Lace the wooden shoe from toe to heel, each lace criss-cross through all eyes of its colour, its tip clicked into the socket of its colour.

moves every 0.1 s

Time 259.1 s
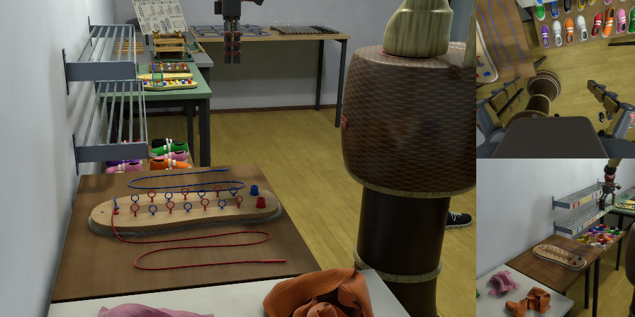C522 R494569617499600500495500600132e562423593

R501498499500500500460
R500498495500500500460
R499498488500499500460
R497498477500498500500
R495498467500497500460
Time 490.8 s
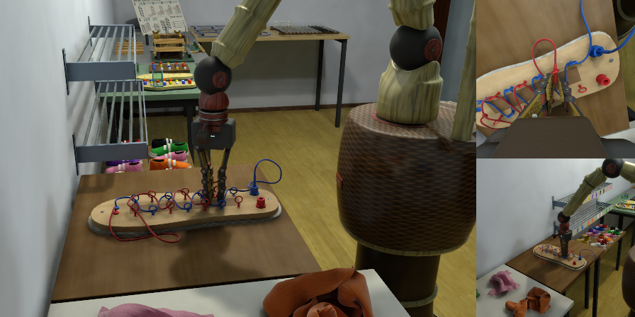C522 R486628513500600500598500481012e551483544

R502501501500500500488
hold
hold
hold
hold
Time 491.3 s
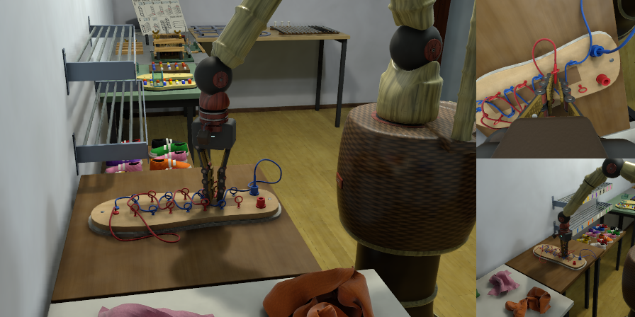C522 R486628513500600500598500481008e551483544

hold
hold
hold
R503500501500499500500
R503494499500495500500
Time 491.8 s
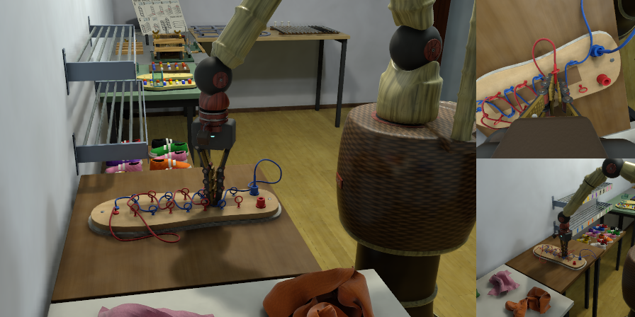C522 R486628513499600500598501481005e551483544

R504488497500490499500
R504481494500486499500
R504479493500485500500
R506481490500487500500
R510487487500488500500
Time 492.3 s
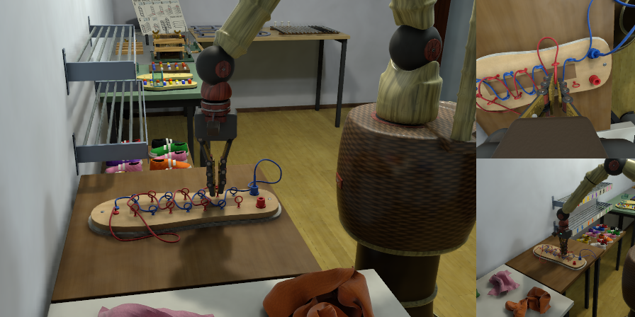C522 R487621510500600500600500502005e555479544

R517494480500487500500
R521498473500485500500
R523502469500485500500
R520505469500486499500
R517512466499488499500
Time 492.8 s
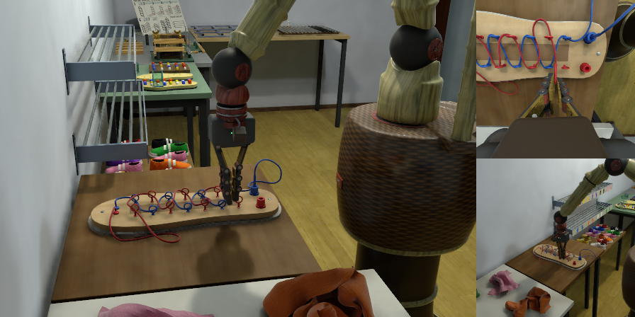C522 R496621496500600501597500526005e559479537

R515517461499489500500
R517516460499490500500
R519511464499490500500
R519506470499491500500
R519504474499492500500
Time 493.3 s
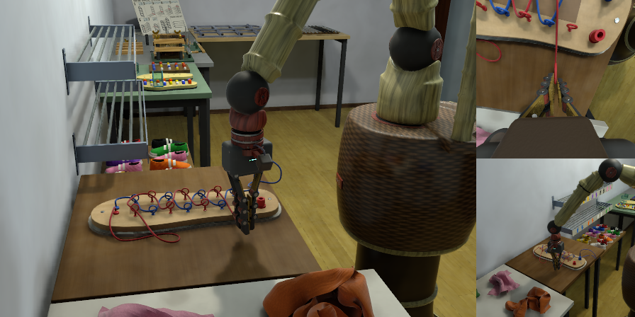C522 R504629478500600501590500543005e560484526

R518503475499493500500
R518503474499493500500
R518503473499493500500
R518503474499493500500
R515504480499494500500
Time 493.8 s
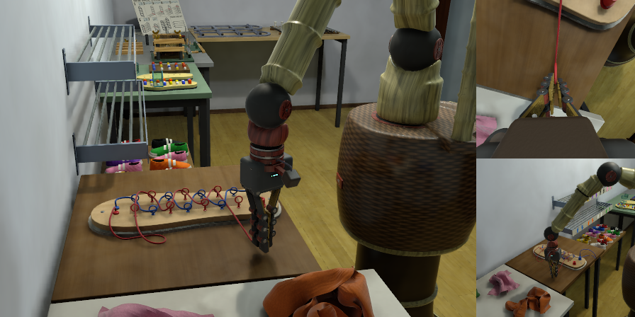C522 R513631464500600501584500554005e564487518

R511504486499496500500
R505505495499498499500
R500506503499499499500
R499505505
R500502504
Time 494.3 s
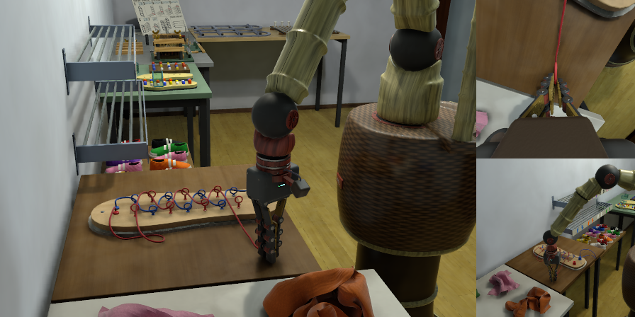C522 R515634462500600500582500557005e564489516

hold
hold
R501498501500500500520
hold
hold
hold
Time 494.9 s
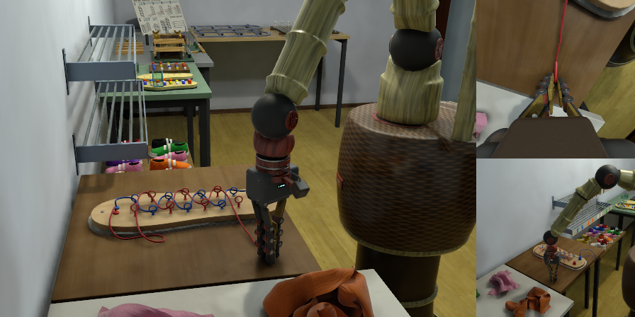C522 R515635462500600500582500557010e564489516

hold
hold
R500497502
R497496506
R493494512
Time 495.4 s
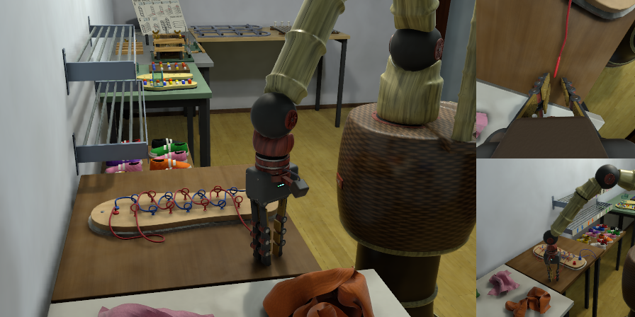C522 R515634462500600500582500557026e563489516

R488495520
R484496525
R485498523
R489498517
R495498509
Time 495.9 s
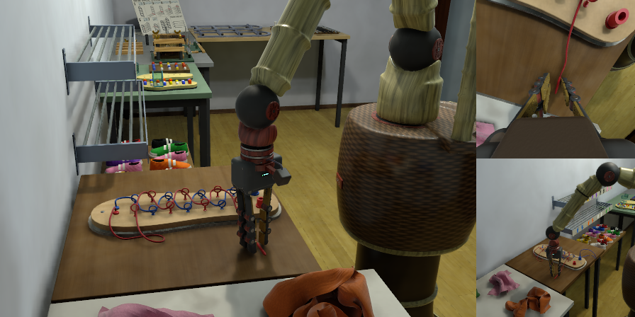C522 R508633472501600500582500557026e560488521

hold
hold
hold
hold
hold
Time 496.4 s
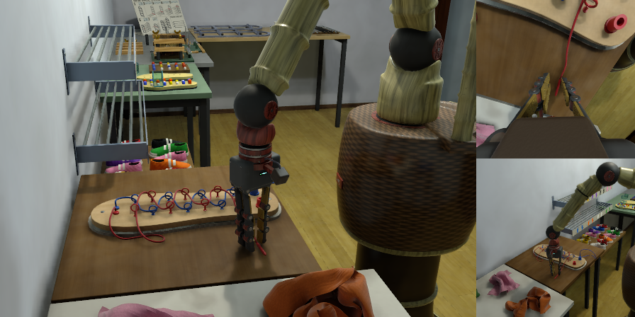C522 R507633473500600500582500557026e560487522

hold
hold
hold
R502498503500504501500
R502498506500510501500
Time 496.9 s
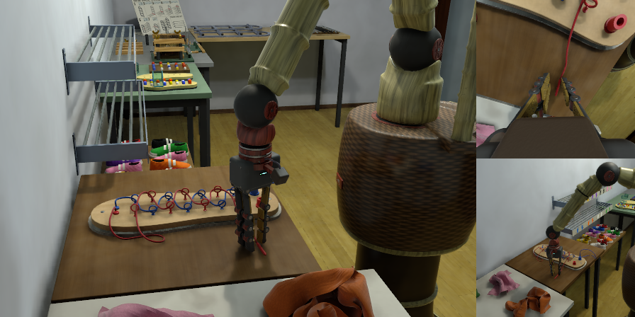C522 R507633473500600500583500556026e560487522

R503497510500516500500
R503497512500518500500
R503498510500516500500
R502500507500511500500
R501504503500506500500
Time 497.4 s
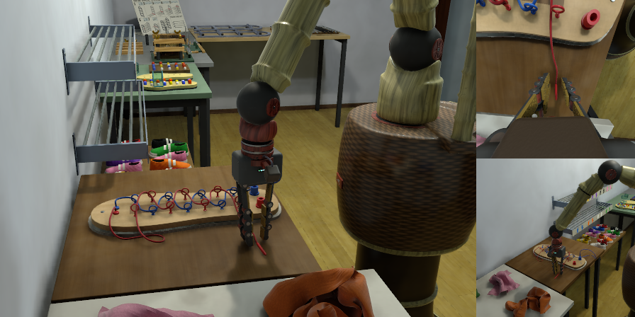C522 R508633477500600500594500533026e561486524

R501507502
R501505501
hold
hold
R501501501500500500474
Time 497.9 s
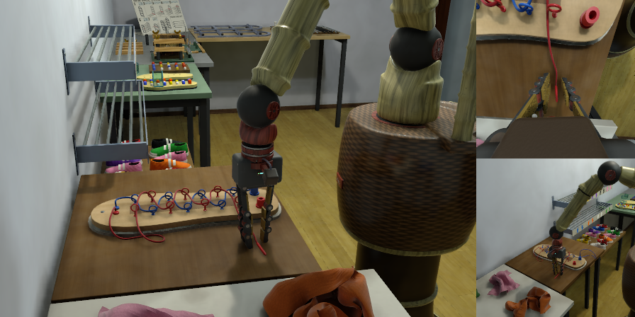C522 R508635477500600500595500531026e560487524

hold
hold
hold
hold
hold
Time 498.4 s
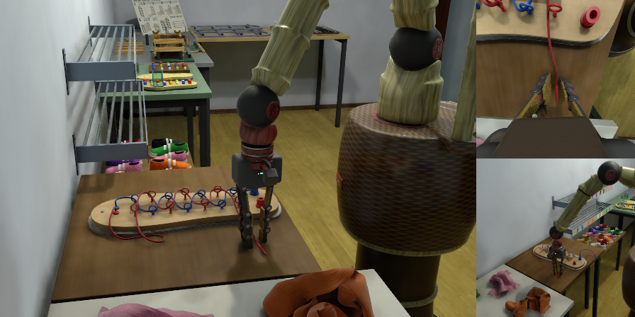C522 R508635477499600500595501531019e560487524

hold
hold
hold
hold
R501499501
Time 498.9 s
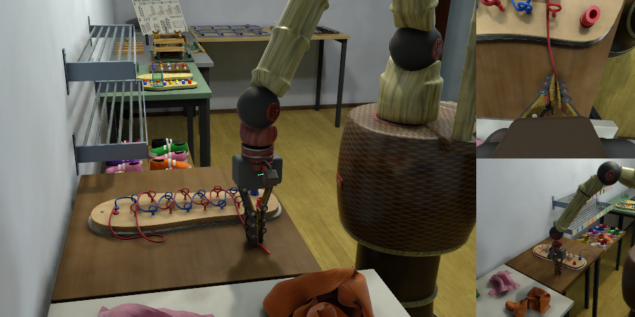C522 R509635477500600500595500531003e560487524

hold
R501495501
R501488501
R500482501500497500500
R500481501500493500500
R501486502500485500500
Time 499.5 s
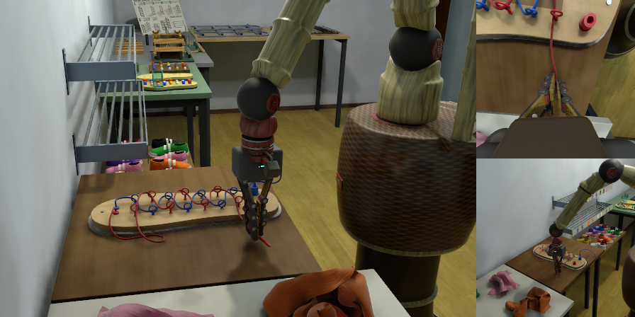C522 R508630477500600500594500535002e562484525

R500491502500475500500
R499494502500465500500
R499495502500458499500
R499495503500454499500
R499495503500453500500
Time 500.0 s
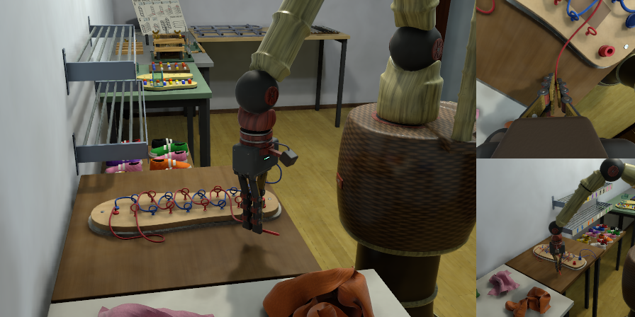C522 R508628478500600500557500582002e562482526

R499495503499453500500
R499495503499453500500
R499495503500453500500
R498495503500452500500
R499495502500452500500
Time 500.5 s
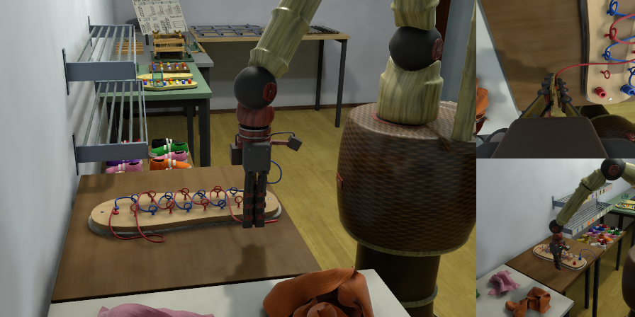C522 R507626479500600500479500598002e562481527

R499495503500453500500
R499495504500453500500
R498495506500453500500
R497496510500453500500
R496497515500453500500
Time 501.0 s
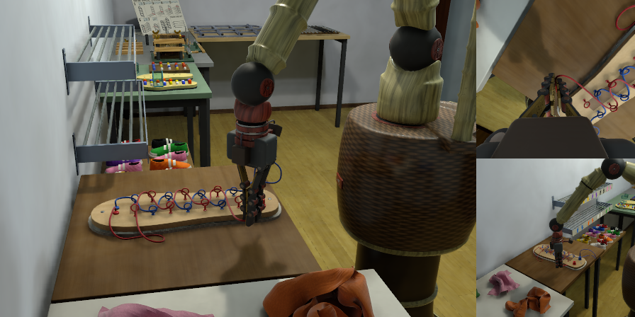C522 R506625481500600500415500552002e562480529

R495498519500457500500
R495499520500463500500
R496499517500471500500
R498499512500480500500
R500499507500488500500
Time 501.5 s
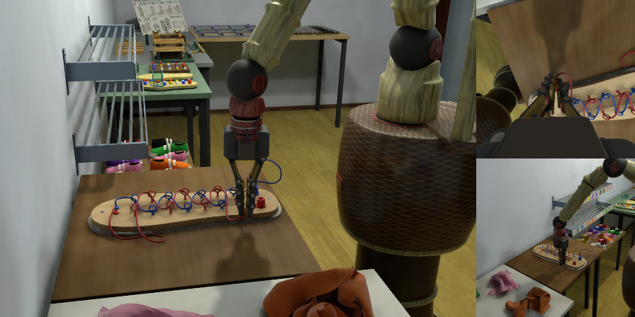C522 R503625489500600500400500496002e561479533

hold
hold
R500498501500500500500
hold
hold
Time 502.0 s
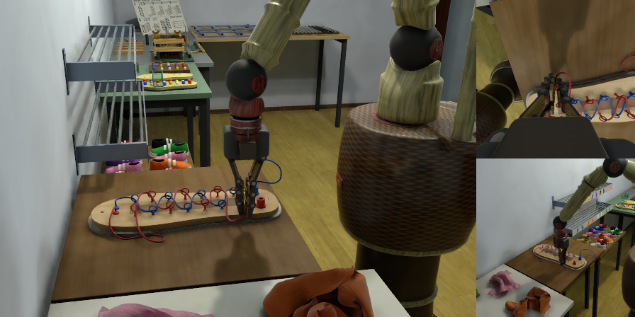C522 R503625490500600500400500491002e561479533

R501498501
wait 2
R502498505500501500500
R502499509
R501499514
R498499515500501500500
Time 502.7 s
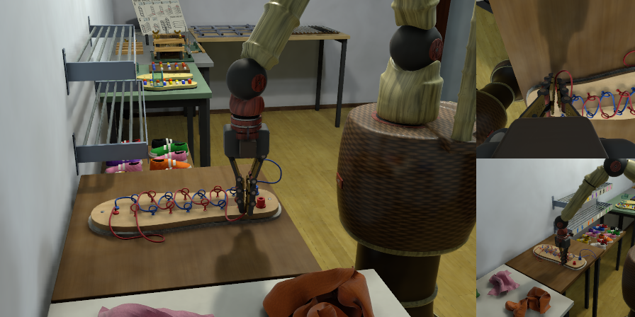C522 R503625494500600500400500492002e561478534

R497499516
R497499516
R498499515
R498499513
hold
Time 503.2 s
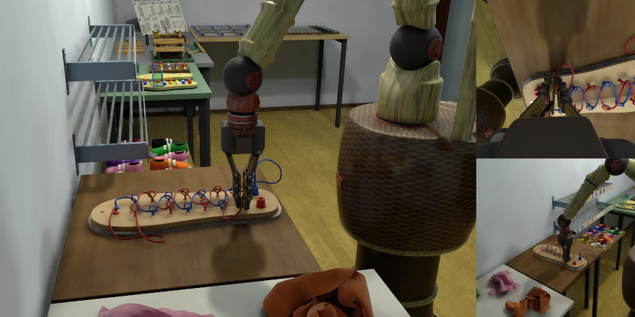C522 R501626500500600500400500493002e560478538

Re503507503
hold
R501498501
hold
R500498501499500500519
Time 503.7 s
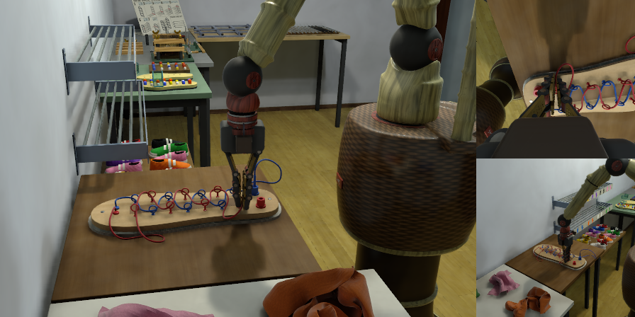C522 R501626500500600501400500493002e561478538

hold
hold
hold
hold
hold
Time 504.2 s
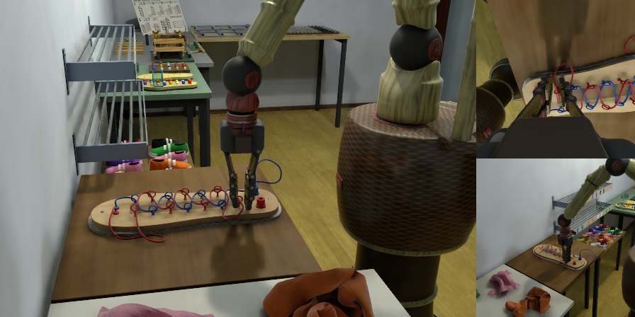C522 R501625500500600500400500493019e560478538

hold
hold
R501497502500497500500
R500495503500493500500
R499494506500492500500
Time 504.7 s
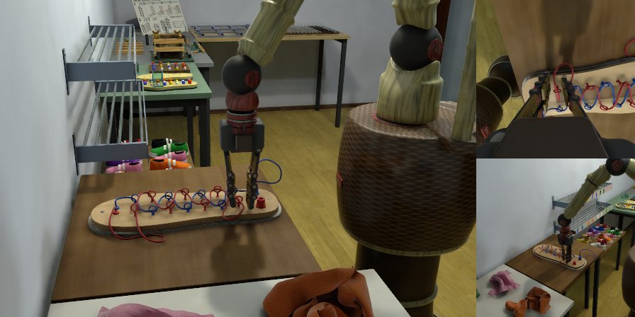C522 R501625501500600500401500487025e561478539

R498495510500494500500
R498496517500496500500
R497497524
R496498526
R496498523
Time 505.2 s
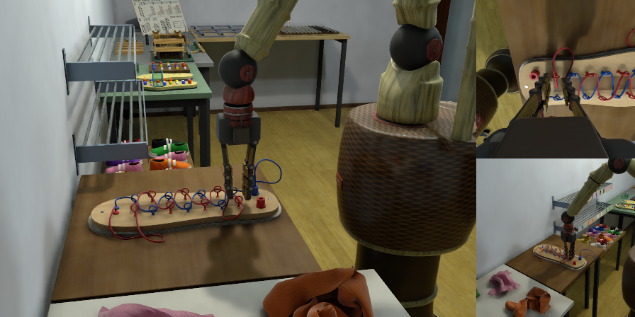C522 R499624510500600500402500482025e560476543

R498499515
Re501504503
hold
hold
hold
hold
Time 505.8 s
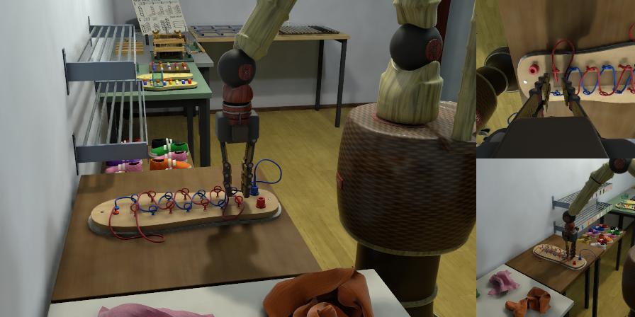C522 R499624513500600500402500482025e561477545

R500499501500495500488
R500501500500490500500
R500504500500490500500
R500506500500493501500
R500508500
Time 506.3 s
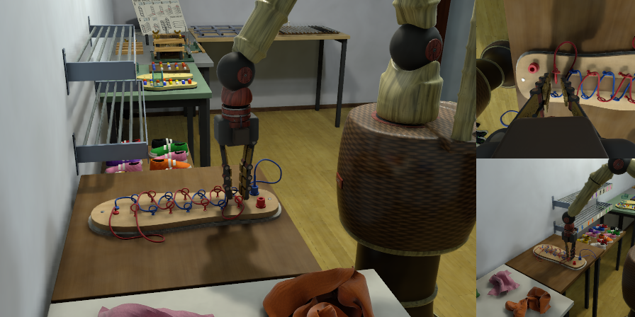C522 R498626513500600501404500471020e559478544

R501508501
R501505501499500500500
R501501501
hold
hold
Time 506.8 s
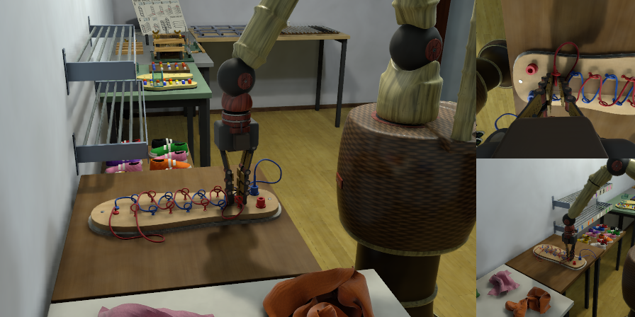C522 R498629512500600500405500470013e558479544

hold
R501499501500500500487
hold
hold
hold
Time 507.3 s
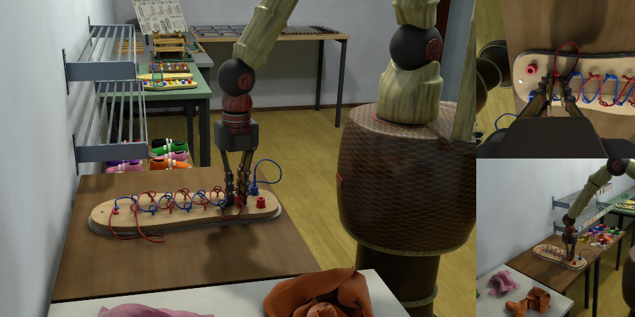C522 R498629512500600500405500470011e558479544

hold
hold
hold
hold
R500494502500501500500
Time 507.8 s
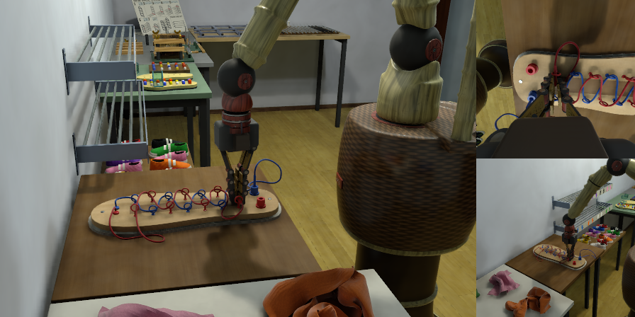C522 R498629512500600500405500470004e558479544

R500488505500503500500
R500482508500505500500
R501480510500507500500
R499480511500507500500
R497485513500506500500
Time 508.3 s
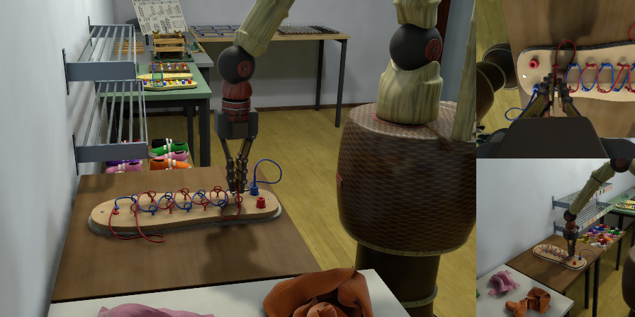C522 R498622516500600500402500479005e562475547

R492491518500506500500
R485496526500507500500
R482499532500507500500
R484502533500505500500
R489507534
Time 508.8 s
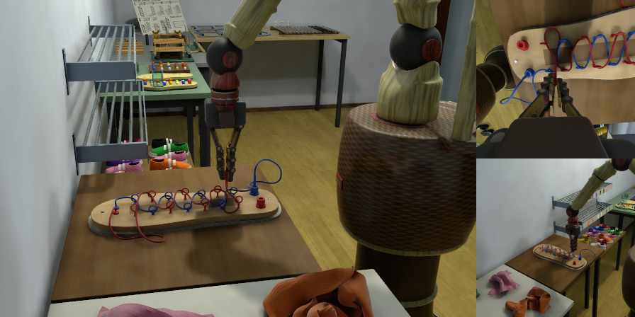C522 R491621528500600499401500489004e558475553

R492513537501499501500
R494517540501497500500
R494515540500497500500
R494511536500497501500
R495507531
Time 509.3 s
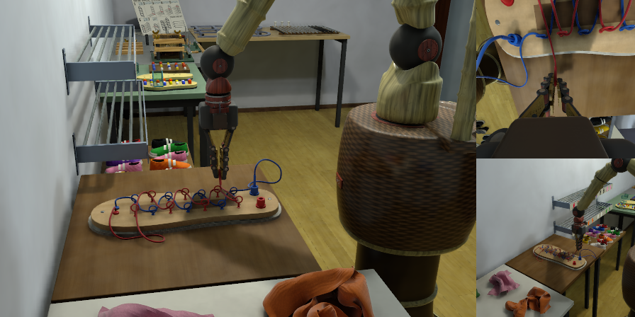C522 R487628547500600499401500486004e553478561

R497504526501498500500
R497503525501499500500
R496504526
R495503527501499501500
R495503525
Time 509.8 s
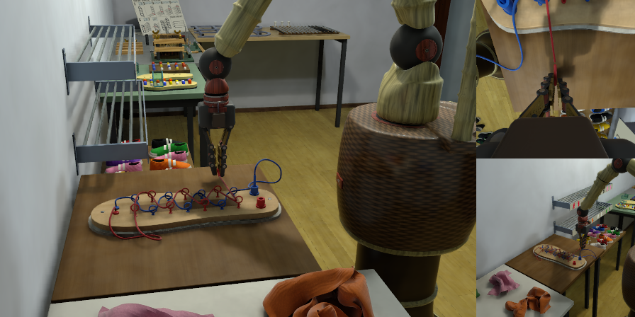C522 R486631558501600499401500483004e550480567

R495503522
R497505514
R500507503
R502506497
hold
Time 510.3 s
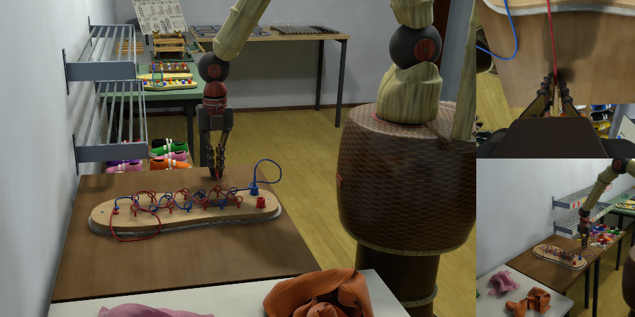C522 R485634564500600500401500483004e548482568

hold
R501498500
hold
hold
hold
R500498500
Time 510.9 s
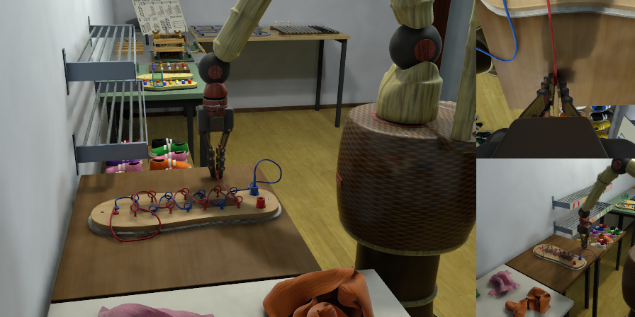C522 R485634563500600500401500483004e548482568

hold
hold
hold
R501499500500499500520
hold
hold
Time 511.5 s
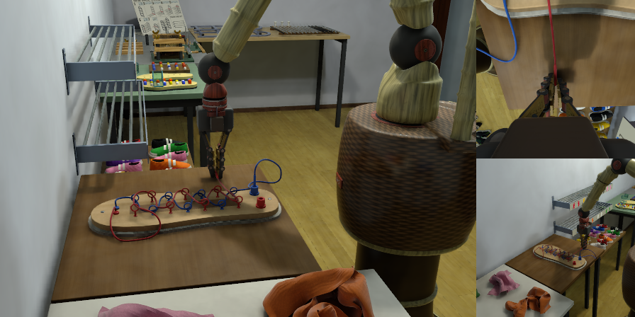C522 R485634562500600500402500482004e548482568

hold
hold
hold
hold
hold
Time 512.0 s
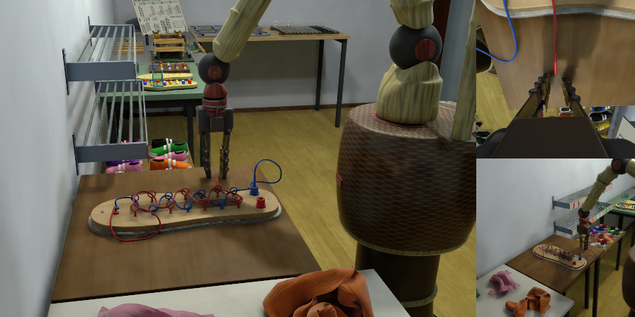C522 R485634563500600500402500482026e548482568

R501497499
R502495494
R503494487
R505495479
R506497474
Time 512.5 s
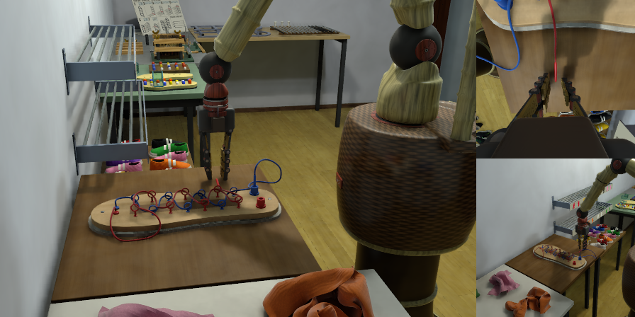C522 R486633556500600500402500482026e549481565

R507498472
R506499476
R504499483
R502499491
R501498497
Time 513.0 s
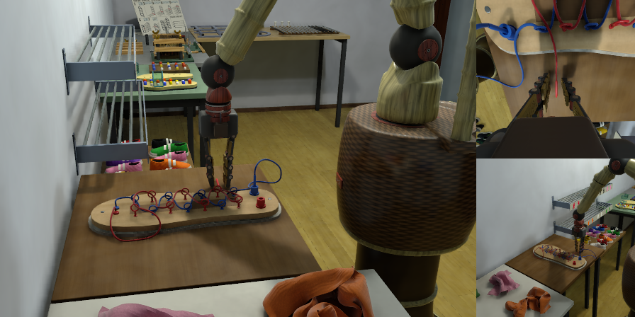C522 R487633547500600501402500482026e550481560

hold
hold
hold
hold
R501499496500502500500
R501499493500504500500
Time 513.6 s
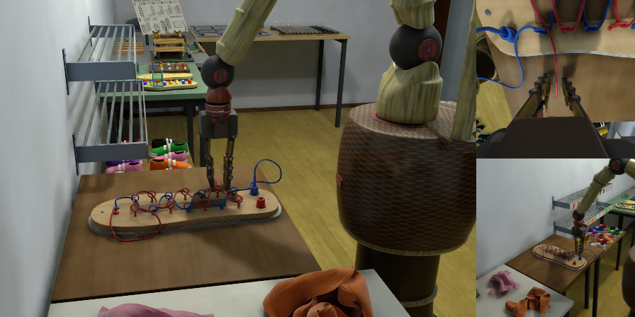C522 R487633545500600500401500484026e550481559

R501502493
R500505497499502500500
R501505500
hold
hold
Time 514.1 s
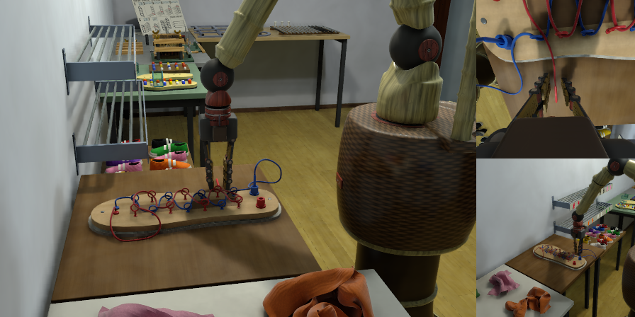C522 R487635544500600500401500486026e549482558

R501500502500500500474
hold
hold
hold
hold
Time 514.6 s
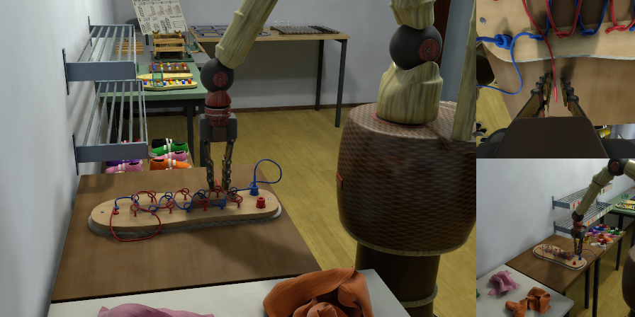C522 R487635544500600500401500486018e549482558

hold
hold
hold
hold
hold
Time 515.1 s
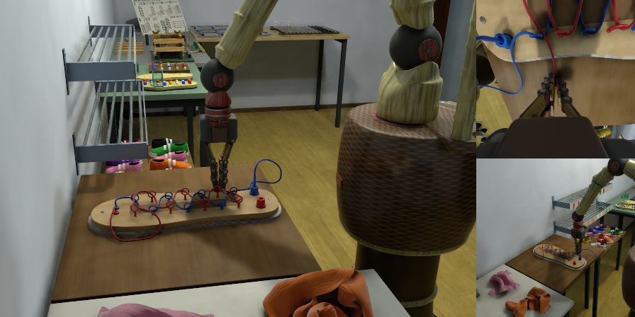C522 R487635544500600500401500486003e549483558

R501495500501500500500
R501487500503500501500
R501473500505500501500e513490495
R501458500508500501500e519483495
R502446501511500501500e524478494
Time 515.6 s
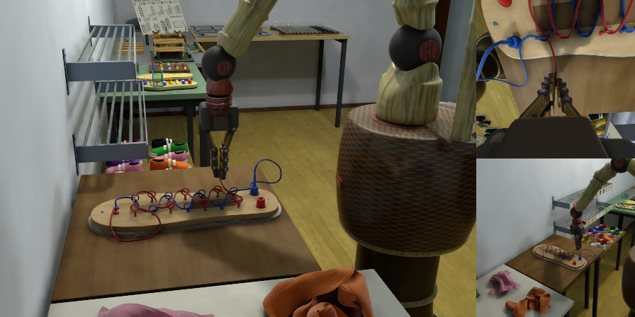C522 R488624544499600508401500486003e555478557

R504437503513501502500e527475494
R507435507514503501500e529476497
R511434513514504501500
R513436517514505501500
R514435520515505501500
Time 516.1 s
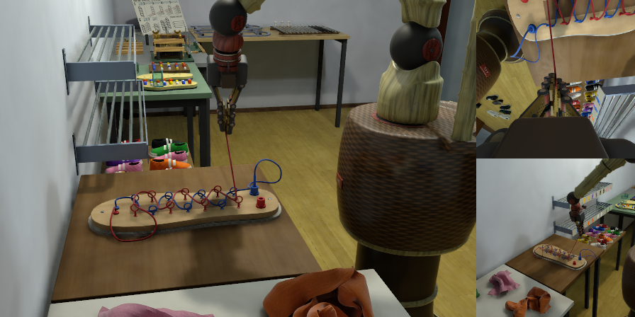C522 R492593547497595530400499492003e571465557

R513433523515505501500
R514433522514505500500
R513433522514506500500
R514432522515506500500
R512436523514505500500
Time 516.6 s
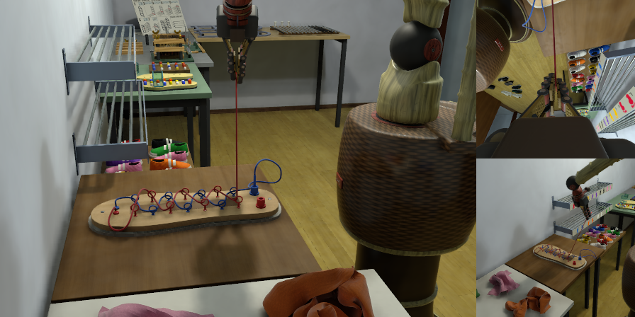C522 R499563556500587550400499500003e584456560

R510442525511504499500
R506449527507503499500
R503456527
R502465524503501500500
R502474518
